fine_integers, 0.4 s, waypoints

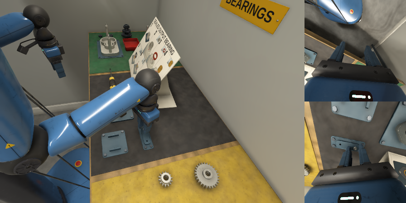R 354 -223 36, 0 0 -100, 3 100 0, 24. L 205 216 99, 0 0 -100, 0 100 0, 60. Base. Camera 119 -483 537, 50 49 -71, 76 -64 9
35439,-22263,3556,-444,-31384,39,2439,20500,21570,9881,1,-31413,-2,6000,0,0,0

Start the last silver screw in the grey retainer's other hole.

35446,-22270,2776,-449,-31403,39,39,20497,21570,9879,2,-31414,-2,6000,-4,-1,1
